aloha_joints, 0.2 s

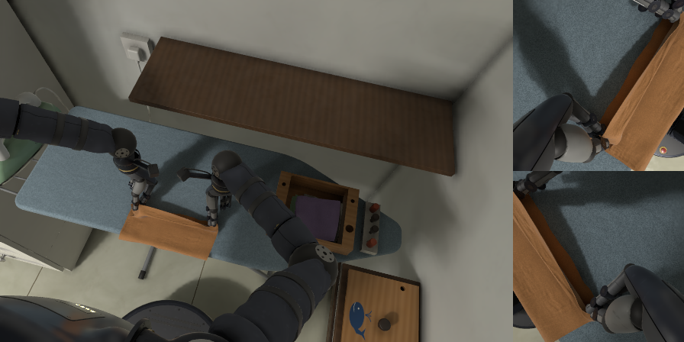R joints 47 29 -72 83 66 -83 28, 427 -121 905, -69 -14 -71, 64 35 -69, 0, tips 13 44 124, 23 45 124, 6 51 127, -10 43 56, -22 42 51. L joints 80 22 -123 83 97 -53 35, 421 97 906, -68 17 -71, -63 36 69, 0, tips 16 -41 125, 24 -50 126, 7 -47 125, -10 -43 56, -22 -42 51. Torso joints 868. Base. Camera 120 -253 1833, 47 5 -88, 22 -97 7
[1.396, 0.383, -2.145, 1.449, 1.700, -0.926, 0.610, 0.00, 0.016, -0.041, 0.125, 0.024, -0.050, 0.126, 0.007, -0.047, 0.125, -0.010, -0.043, 0.056, -0.022, -0.042, 0.051, 0.828, 0.507, -1.249, 1.445, 1.145, -1.453, 0.492, 0.00, 0.013, 0.044, 0.124, 0.023, 0.045, 0.124, 0.006, 0.051, 0.127, -0.010, 0.043, 0.056, -0.022, 0.042, 0.051, 0.868, 0.000, 0.000, 0.000]

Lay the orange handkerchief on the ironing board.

[1.401, 0.389, -2.144, 1.457, 1.700, -0.928, 0.612, 0.00, 0.017, -0.057, 0.118, 0.022, -0.045, 0.124, 0.006, -0.043, 0.122, -0.010, -0.042, 0.058, -0.022, -0.042, 0.052, 0.830, 0.512, -1.247, 1.452, 1.146, -1.458, 0.494, 0.00, 0.016, 0.057, 0.118, 0.022, 0.044, 0.123, 0.006, 0.043, 0.121, -0.010, 0.042, 0.058, -0.021, 0.041, 0.053, 0.868, 0.000, 0.000, 0.000]
